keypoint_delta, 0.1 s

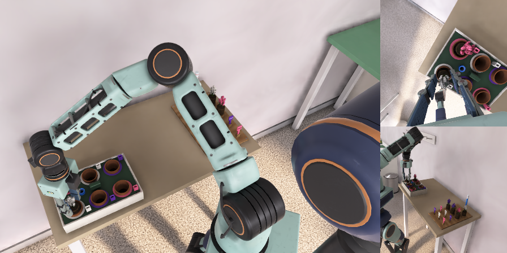R -292 923 443, 0 100 0, 22 0 98, 42. Base. Camera 1018, 6 77 64, 100 -7 0

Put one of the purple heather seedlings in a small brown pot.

R501468501499500499500500499 B500500500
